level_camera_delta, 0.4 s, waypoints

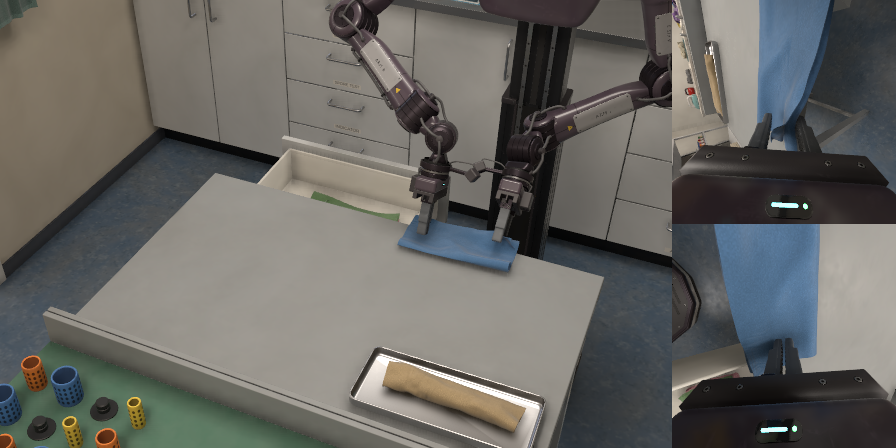R 178 1210 1513, -18 90 -39, -38 -43 -82, 4. L 339 1206 1469, -32 64 -70, 27 77 58, 34. Base. Camera 2069, -1 62 78, 100 1 0

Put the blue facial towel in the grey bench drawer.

R499507503501500500504 L498500497501500501492 B500500500
